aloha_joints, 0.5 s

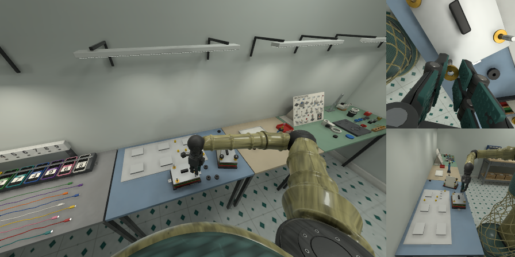R joints 68 56 95 128 72 87 30, 549 -184 137, 1 0 -100, 68 -73 1, 19. Torso joints 721. Base. Camera 131 -28 830, 73 -25 -64, -32 -95 0
[1.187, 0.971, 1.661, 2.243, 1.252, 1.527, 0.516, 0.17, 0.721, 0.000, 0.000, 0.000]

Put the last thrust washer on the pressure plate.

[1.145, 0.965, 1.651, 2.219, 1.216, 1.501, 0.503, 0.08, 0.722, 0.000, 0.000, 0.000]
